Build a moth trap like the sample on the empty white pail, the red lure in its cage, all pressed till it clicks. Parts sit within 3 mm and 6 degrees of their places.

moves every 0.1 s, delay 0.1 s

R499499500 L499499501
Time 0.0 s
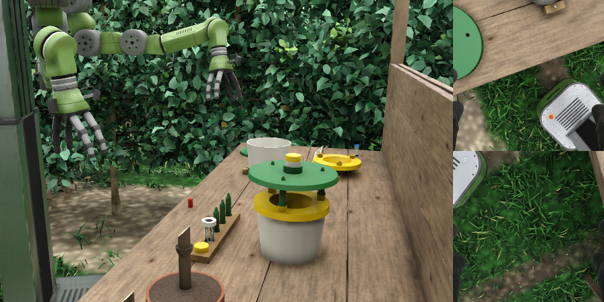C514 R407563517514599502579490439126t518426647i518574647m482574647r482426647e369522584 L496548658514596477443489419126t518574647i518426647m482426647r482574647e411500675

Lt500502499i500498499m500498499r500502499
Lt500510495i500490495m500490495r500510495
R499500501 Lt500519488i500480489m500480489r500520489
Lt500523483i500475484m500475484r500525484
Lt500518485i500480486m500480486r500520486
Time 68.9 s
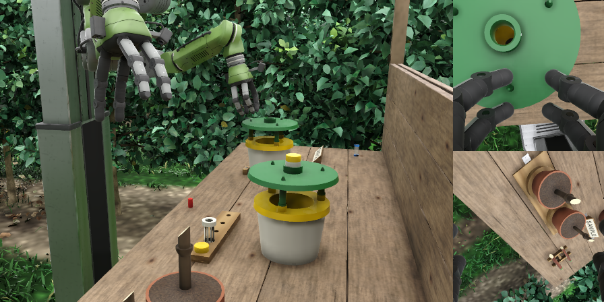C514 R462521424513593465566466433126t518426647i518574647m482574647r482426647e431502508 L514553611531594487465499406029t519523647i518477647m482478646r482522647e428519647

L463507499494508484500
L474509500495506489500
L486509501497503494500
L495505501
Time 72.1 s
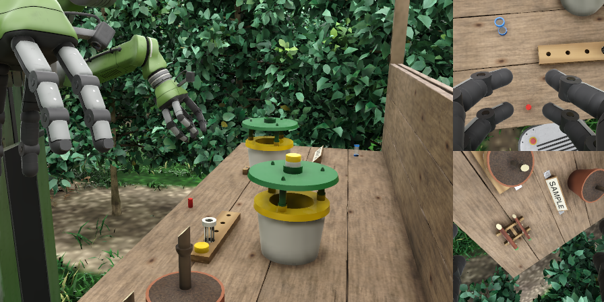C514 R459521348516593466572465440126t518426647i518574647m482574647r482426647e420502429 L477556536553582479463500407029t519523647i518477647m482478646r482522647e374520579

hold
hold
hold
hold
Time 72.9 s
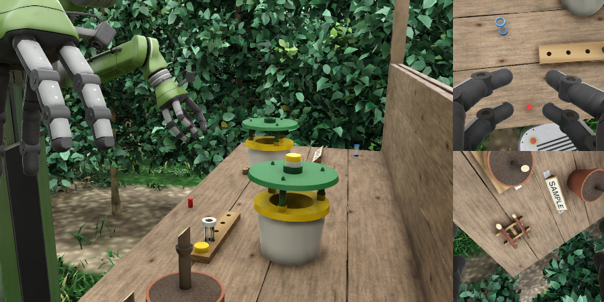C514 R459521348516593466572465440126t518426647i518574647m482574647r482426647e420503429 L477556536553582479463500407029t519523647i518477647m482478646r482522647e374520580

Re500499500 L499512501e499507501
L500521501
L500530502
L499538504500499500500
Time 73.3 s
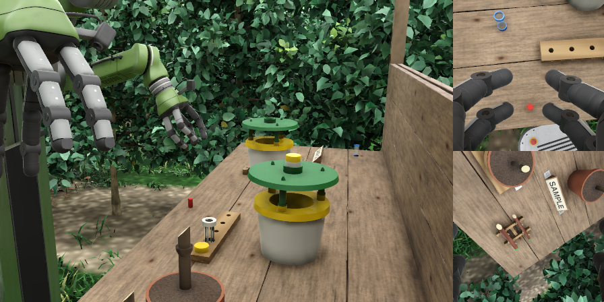C514 R459521348516593466572465440126t518426647i518574647m482574647r482426647e420502429 L477563537553582479463500407029t519523647i518477647m482478646r482522647e374523580

L499544505
L499541504
L499533503
L499523502
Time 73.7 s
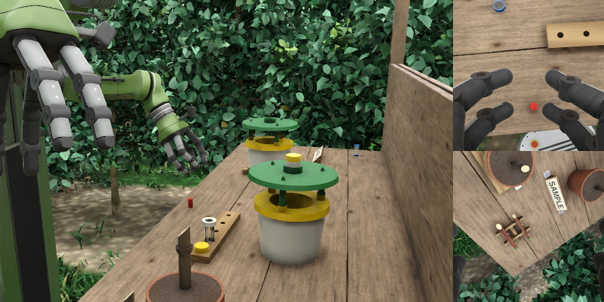C514 R459521348516593466572465440126t518426647i518574647m482574647r482426647e420502429 L477580538553582479464500407029t519523647i518477647m482478646r482522647e372525580

L499515502
L499508502
L500502501
hold
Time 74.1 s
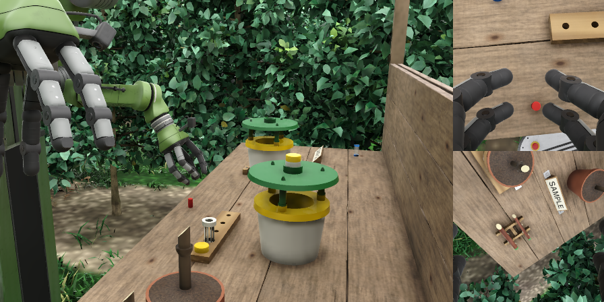C514 R459521348516593466572465440126t518426647i518574647m482574647r482426647e420502429 L477586538554582479464500407029t519523647i518477647m482478646r482522647e372527579

hold
L499507498500501500500
L499515494500502500500
L499524494500502500500
L499530495499502500500
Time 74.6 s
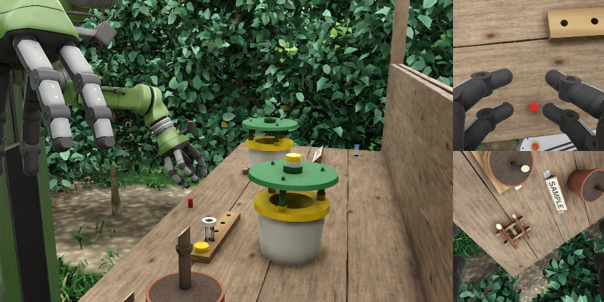C514 R459521348516593466572465440126t518426647i518574647m482574647r482426647e420502429 L477589537553582479463500407029t519523647i518477647m482478646r482522647e373528580

L499527497
L499519500500501500500
L499509501
hold
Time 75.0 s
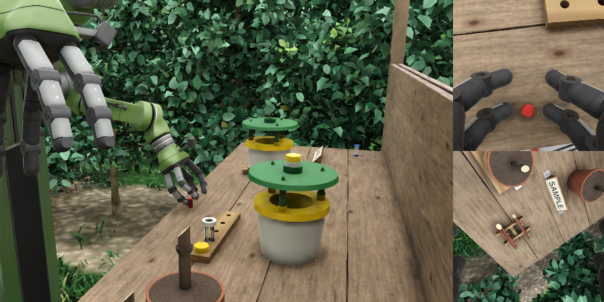C514 R459521348516593466572465440126t518426647i518574647m482574647r482426647e420502429 L477601535553582477461500408029t519523647i518477647m482478646r482522647e376530580

hold
Lt500497500i500503500m500502500r500497500
Lt500495500i500505500m500504500r500495500
L500500501t500495500i500505500r500495500
Lt500495500i500505500m500504500r500495500
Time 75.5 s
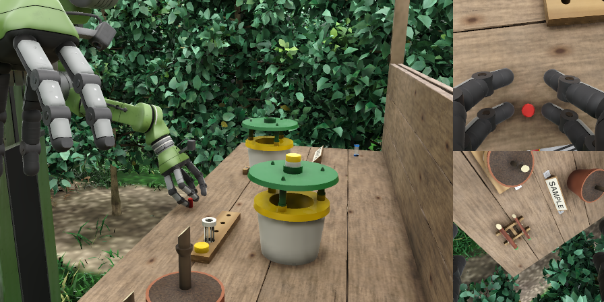C514 R459521348516593466572465440126t518426647i518574647m482574647r482426647e420502429 L477601535553582477460500408025t519520647i518479647m482479646r482520647e376531580

Lt500495500i500505500m500504500r500495500
Lt500495500i500505500m500504500r500495500
Lt500495500i500505500m500504500r500495500
Lt500495500i500505500m500504500r500495500
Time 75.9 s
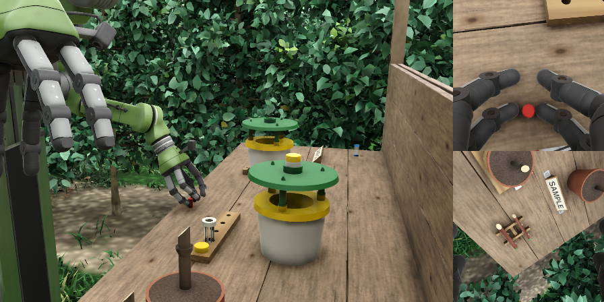C514 R459521348516593466572465440126t518426647i518574647m482574647r482426647e420502429 L477601535553582477460500408011t519513647i518486647m482484646r482514647e376531579

Lt500495500i500505500m500504500r500495500
Lt500495500i500505500m500499500r500499500
Lt500495500i500505500m500499500
Lt500496500i500505500r500500499
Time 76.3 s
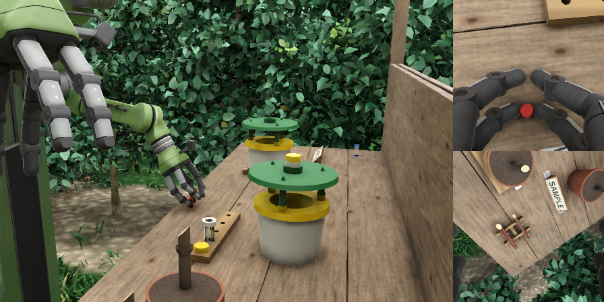C514 R459521348516593466572465440126t518426647i518574647m482574647r482426647e420502429 L477601535553582477460500408000t519507647i518491647m482485647r482512647e376531579

Lt500498499i500504498m500506498r500493498
Lt500495497i500509495m500512496r500487495
Lt500498498i500504497m500507498r500493498
hold
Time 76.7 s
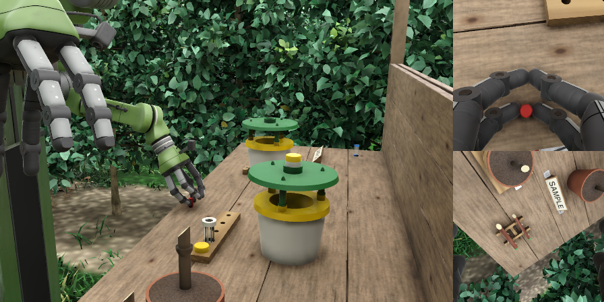C514 R459521348516593466572465440126t518426647i518574647m482574647r482426647e420502429 L477601535553582477460500408000t519506646i518493646m482485646r482510647e376531579

hold
L499493501
L500487500
L501485494500502500500
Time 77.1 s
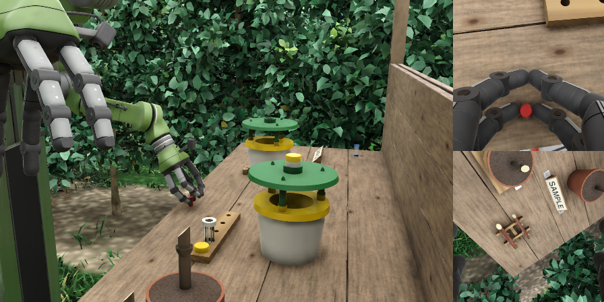C514 R459521348516593466572465440126t518426647i518574647m482574647r482426647e420502429 L477598535553582477460500408000t519506646i518493646m482485647r482510647e375530580

L503487486500504500500
L506487474500507500500
L509485463500510500500
L511483454500512500500
